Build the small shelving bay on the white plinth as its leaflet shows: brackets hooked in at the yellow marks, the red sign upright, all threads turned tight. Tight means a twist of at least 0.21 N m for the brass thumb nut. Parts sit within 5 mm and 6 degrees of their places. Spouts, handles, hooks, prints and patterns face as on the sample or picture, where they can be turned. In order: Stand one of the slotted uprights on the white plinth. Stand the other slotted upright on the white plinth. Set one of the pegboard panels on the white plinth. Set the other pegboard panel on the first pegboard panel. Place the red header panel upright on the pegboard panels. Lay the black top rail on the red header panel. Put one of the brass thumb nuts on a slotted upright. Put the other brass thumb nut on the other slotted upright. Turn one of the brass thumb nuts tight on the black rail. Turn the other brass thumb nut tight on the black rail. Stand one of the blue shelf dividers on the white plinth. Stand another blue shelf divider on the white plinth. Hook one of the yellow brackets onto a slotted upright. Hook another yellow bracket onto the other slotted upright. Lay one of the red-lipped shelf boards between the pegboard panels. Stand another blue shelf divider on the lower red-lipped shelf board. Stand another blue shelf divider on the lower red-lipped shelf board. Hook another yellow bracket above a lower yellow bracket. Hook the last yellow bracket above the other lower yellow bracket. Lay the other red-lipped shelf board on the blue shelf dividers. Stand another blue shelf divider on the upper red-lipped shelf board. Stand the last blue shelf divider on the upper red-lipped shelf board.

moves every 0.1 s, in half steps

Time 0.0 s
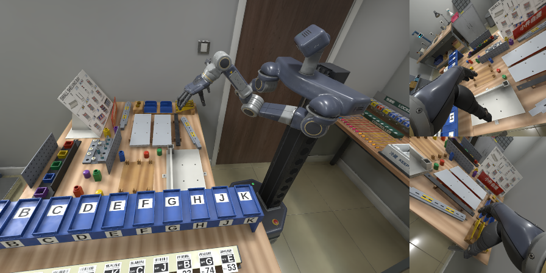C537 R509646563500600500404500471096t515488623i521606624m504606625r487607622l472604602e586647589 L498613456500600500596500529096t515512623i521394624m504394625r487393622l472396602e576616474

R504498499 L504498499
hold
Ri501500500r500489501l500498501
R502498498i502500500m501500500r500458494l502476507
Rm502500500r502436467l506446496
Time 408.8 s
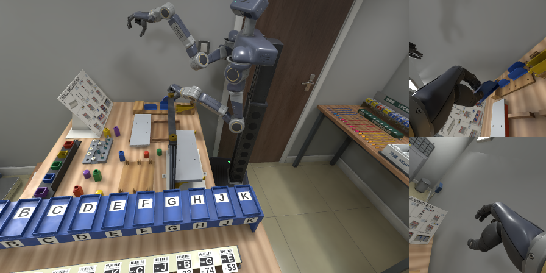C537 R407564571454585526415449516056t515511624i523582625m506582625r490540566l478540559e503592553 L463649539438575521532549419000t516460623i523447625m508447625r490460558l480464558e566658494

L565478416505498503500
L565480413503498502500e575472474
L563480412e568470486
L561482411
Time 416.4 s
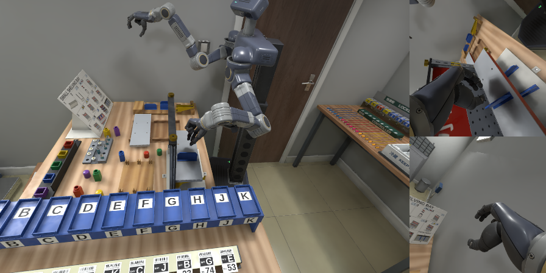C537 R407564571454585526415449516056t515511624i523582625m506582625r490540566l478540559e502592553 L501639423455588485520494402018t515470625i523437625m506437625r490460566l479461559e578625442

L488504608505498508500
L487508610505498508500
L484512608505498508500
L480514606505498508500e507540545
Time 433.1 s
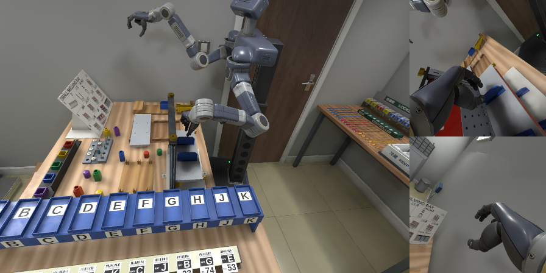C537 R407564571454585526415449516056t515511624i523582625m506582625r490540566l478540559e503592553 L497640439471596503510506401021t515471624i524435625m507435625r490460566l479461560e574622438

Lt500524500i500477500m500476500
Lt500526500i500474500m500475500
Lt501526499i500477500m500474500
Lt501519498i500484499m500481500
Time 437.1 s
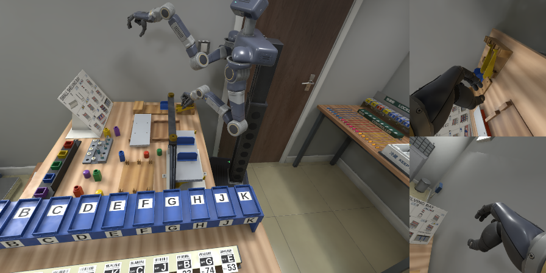C537 R407564571454585526415449516056t515511624i523582625m506582625r490540566l478540559e503592553 L481673558442581495513503401017t515469625i524437626m507437626r490460566l478461560e564657484

L492520609495498504500
L493516604497498505500
L496516597497498505500
L498518570
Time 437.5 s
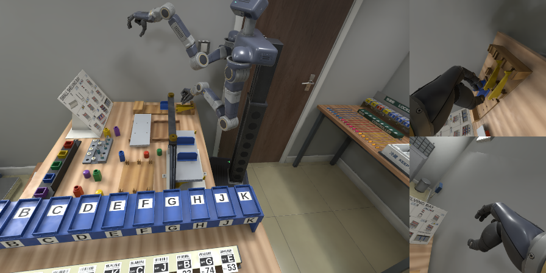C537 R407564571454585526415449516056t515511624i523582625m506582625r490540566l478540559e503592553 L479677580439579491515500401017t515469625i524437626m507437626r490460566l478461560e553660499

L500518538
L500512514
hold
hold
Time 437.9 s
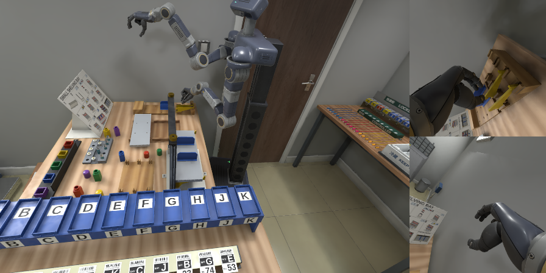C537 R407564571454585526415449516056t515511624i523582625m506582625r490540566l478540559e503592553 L478679586439579491515500401017t515469625i524437626m507437626r490460566l478461560e551660502

hold
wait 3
L503500499
hold
L501500498
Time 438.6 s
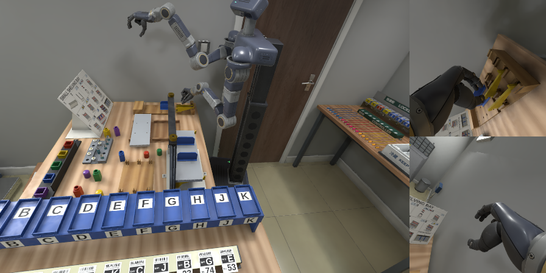C537 R407564571454585526415449516056t515511624i523582625m506582625r490540566l478540559e503592553 L478679585439579491515500401017t515469625i524437626m507437626r490460566l478461560e551660502

hold
hold
hold
L501516503
L500532504497500501500
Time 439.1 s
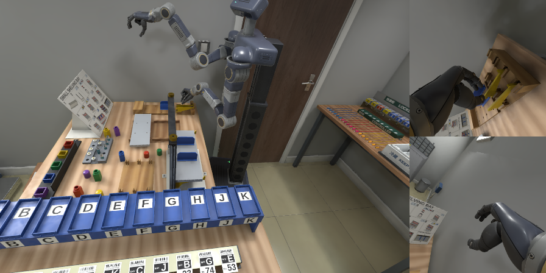C537 R407564571454585526415449516056t515511624i523582625m506582625r490540566l478540559e503592553 L478681585439579491515501401017t515469625i524437626m507437626r490460566l478461560e552660502

L501534503
L501530503500500500500
L502528501
L502524501
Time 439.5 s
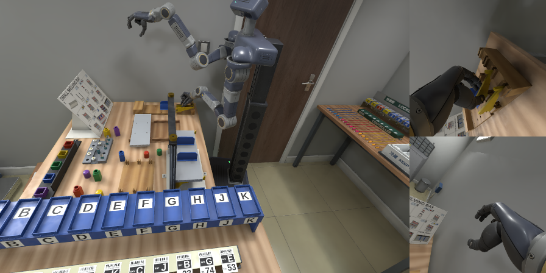C537 R407564571454585526415449516056t515511624i523582625m506582625r490540566l478540559e503592553 L478688586439579490515499401017t515469625i524437626m507437626r490460566l478461560e552660501

L503514499
hold
hold
hold
Lt500494500i500505500m500505500
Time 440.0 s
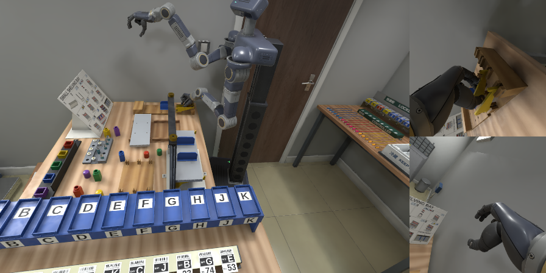C537 R407564571454585526415449516056t515511624i523582625m506582625r490540566l478540559e503592553 L478690586439579490515500401017t515469625i524437626m507437626r490460566l478461560e552660500

Li500506500m500506500
Lt500494500i500506500m500506500
Lt500494500i500507500m500506500
Lt500499500i500506500m500506500
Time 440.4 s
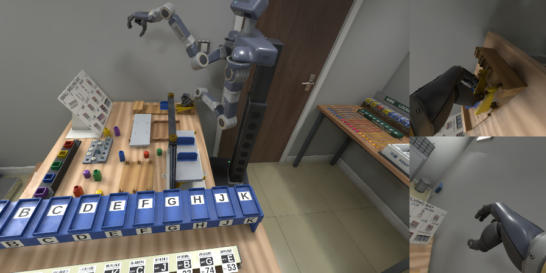C537 R407564571454585526415449516056t515511624i523582625m506582625r490540566l478540559e503592553 L478690585439579490515500401003t515463625i524445626m507445626r490460566l478461560e552660500

Lt500497499i500504499m500501499
Lt501490496i499504497m499503497r500500499l500500499
L501500498t502478491i498507496m499507495r500500497l501500497
L503498495t503470486i497512494m499512493
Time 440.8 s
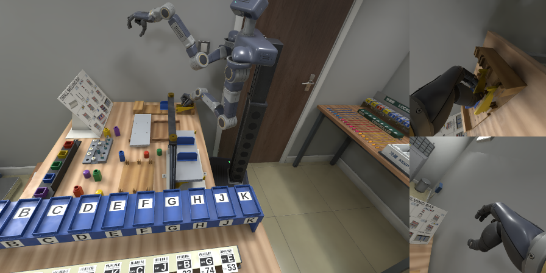C537 R407564571454585526415449516056t515511624i523582625m506582625r490540566l478540559e503592553 L478690585439579490515500401000t515461624i524447625m506446624r490460565l479461558e552660500

Lt503473488m499512494r500500497l501499497
Lr500500497l501500497
Lr500500497
Lr500500497l500500498
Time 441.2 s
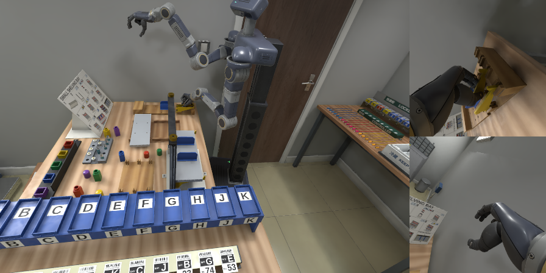C537 R407564571454585526415449516056t515511624i523582625m506582625r490540566l478540559e503592553 L478690585439579491515500401000t515460624i524447625m507447624r490460561l479461555e553660500

Ll502502502
hold
hold
Ll501501503
Ll501501503
Ll501501502
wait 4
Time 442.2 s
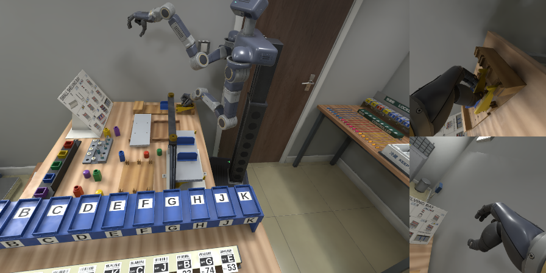C537 R407564571454585526415449516056t515511624i523582625m506582625r490540566l478540559e503592553 L478690585439579491515500401000t515460624i524447625m507447624r490460560l481464559e553660500

L502486501
L502470501
L502448501
R502496501 L500430500
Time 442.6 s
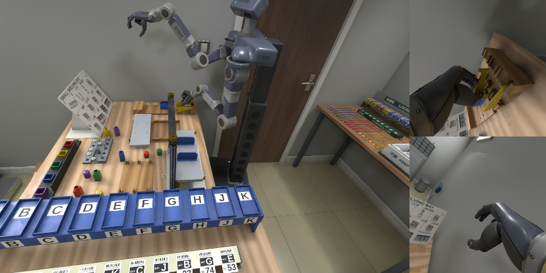C537 R407564571454585526415449516056t515511624i523582625m506582625r490540566l478540559e503592553 L478682585439579491515500401000t515460624i524447625m507447625r490460560l481464559e552660501

R495486504 L490414496501500503500
R486472508 L480410490504500505500
R477462509498498499500 L472414473505502508500
R472460511497498498500 L473424457506502509500
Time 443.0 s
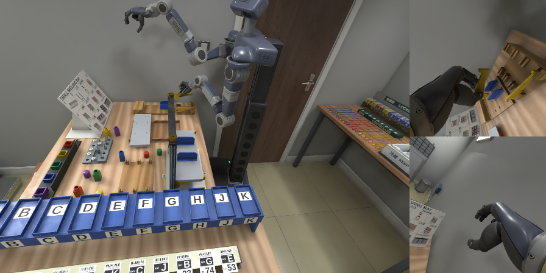C537 R402558572454585525415450516056t515511624i523582625m506582625r490540566l478540559e500587555 L473663581436576494514503401000t515460624i524447625m507447625r490460560l481464559e549659505

R477468509 L483444456505502508500
R487478506 L494468465504502505500
R496486502 L498486480
hold
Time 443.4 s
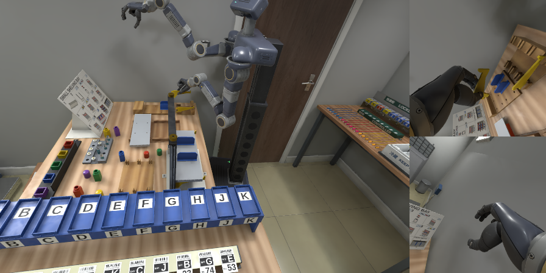C537 R399553573455586524415450516056t515511624i523582625m506582625r490540566l478540559e497580558 L471657574433574496512506401000t515460624i524447625m507447625r490460560l481464559e550660503

R502498501 L502498501
hold
B499500501
B495505508
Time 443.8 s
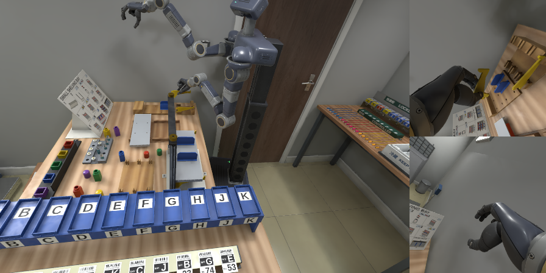C537 R399554573455586524415450516056t515511624i523582625m506582625r490540566l478540559e497580558 L471657574434575496513506401000t515460624i524447625m507447625r490460560l481464559e550660504

B487512521
B477521536
R513494485 B468528549
B460534559
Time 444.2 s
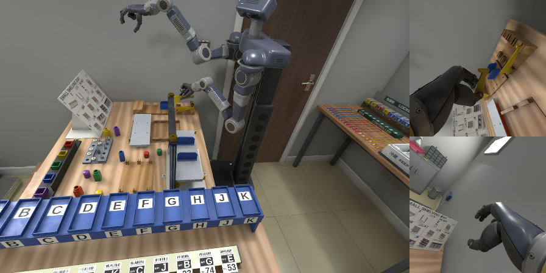C537 R408554542452586518413450506056t515511624i523582625m506582625r490540566l478540559e506580542 L480657552435575488525506403000t515460624i524447625m507447625r490460560l481464559e564660493

R511494493500500500500 B455537567
R506498502 B452539571
B452539572
B454538569
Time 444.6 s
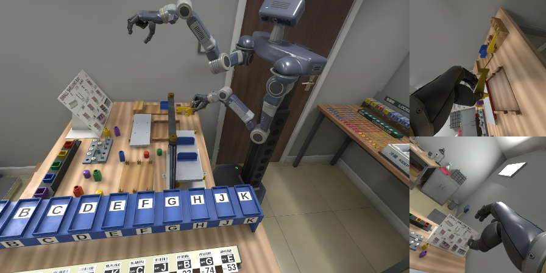C537 R436554489450586507414451487056t515511624i523582625m506582625r490540566l478540559e530580511 L503657514438574474545506411000t515460624i524447625m507447625r490460560l481464559e597660475

L500500503 B458534563
B465529554
B473524543
B481517529
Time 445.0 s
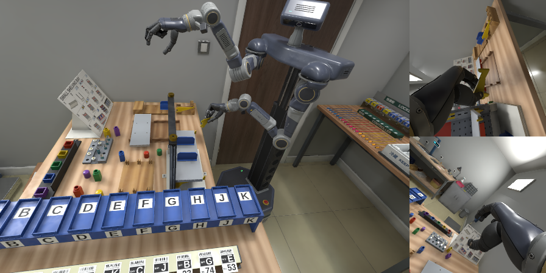C537 R462553456449586500417450474056t515511624i523582625m506582625r490540566l478540559e552580491 L524656491443574465558507419000t515460624i524447625m507447625r490460560l481464559e625660467

B491508514
hold
hold
hold
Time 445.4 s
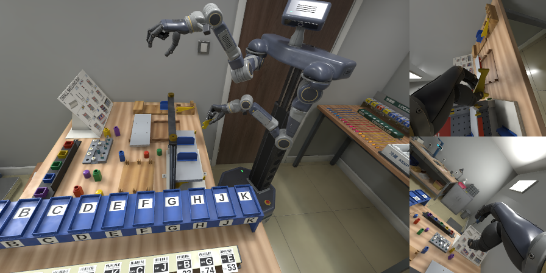C537 R462554455449586499417451473056t515511624i523582625m506582625r490540566l478540559e556580489 L525657490444575464559506419000t515460624i524447625m507447625r490460560l481464559e629659466

hold
hold
hold
hold
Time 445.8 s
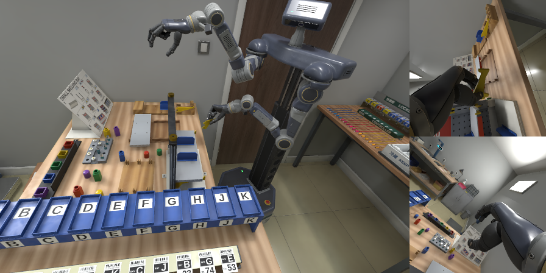C537 R464553454449586499417450473056t515511624i523582625m506582625r490540566l478540559e556580488 L526657490444574464559506420000t515460624i524447625m507447625r490460560l481464559e629660466

hold
hold
L506488485
L511474466499500503500
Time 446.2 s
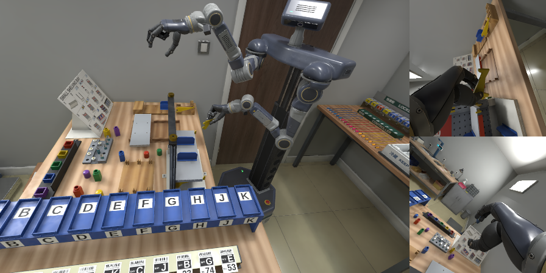C537 R463554454449586499417451473056t515511624i523582625m506582625r490540566l478540559e556580488 L526655487444574464559506420000t515460624i524447625m507447625r490460560l481464559e630660466

L512458443500502504500
L512446425499504503500
L505438417499504503500
L497438415498506501500
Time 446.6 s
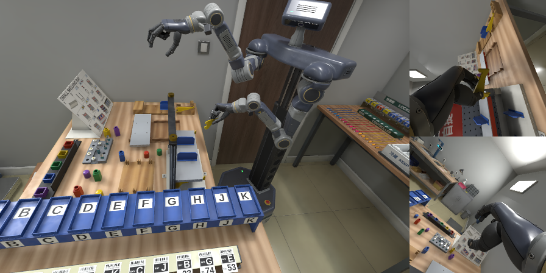C537 R463554454449586499417451473056t515511624i523582625m506582625r490540566l478540559e556580488 L527643471441573466557508418000t515460624i524447625m507447625r490460560l481464559e626659467

L489438413498510501500
L482440412497512499500
L475446409499514498500
L473454405499514498500
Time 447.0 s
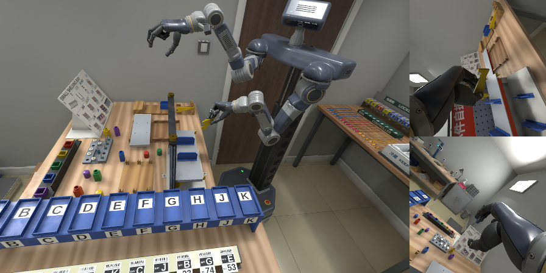C537 R463554454449586499417451473056t515511624i523582625m506582625r490540566l478540559e556580488 L523631451438573471548507413000t515460624i524447625m507447625r490460560l481464559e606655466

L472464403498516496500
L471472402497516495500e414448451
L471480397497516495500e425446443
L473486396498518496500e441446434
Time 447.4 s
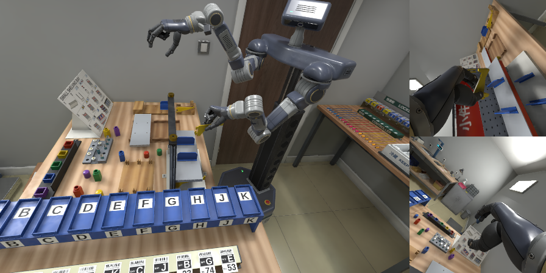C537 R463554454449586499417451473056t515511624i523582625m506582625r490540566l478540559e556580488 L516626429437575478537504407000t515460624i524447625m507447625r490460560l481464559e587644455

L477494396498518496500
L479500395498516496500
L481504394498516496500
L482508396499516494500
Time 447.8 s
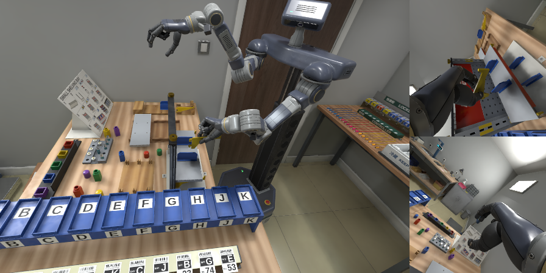C537 R463554454449586499417451473056t515511624i523582625m506582625r490540566l478540559e556580488 L511627405437576486524502403000t515460624i524447625m507447625r490460560l481464559e580632438

L486512403499514494500
L488512411498512496500
L485512435499510498500
L482510462499506498500
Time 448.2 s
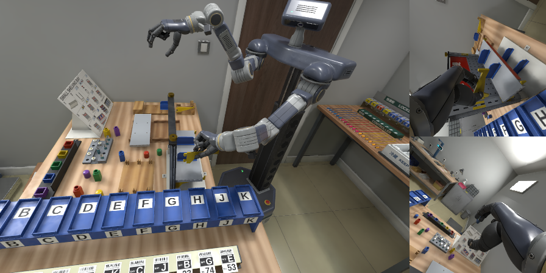C537 R463554454449586499417451473056t515511624i523582625m506582625r490540566l478540559e556580488 L508630388438578492515502401000t515460624i524447625m507447625r490460560l481464559e580618423

L479510482
L478508494
L487504500
hold
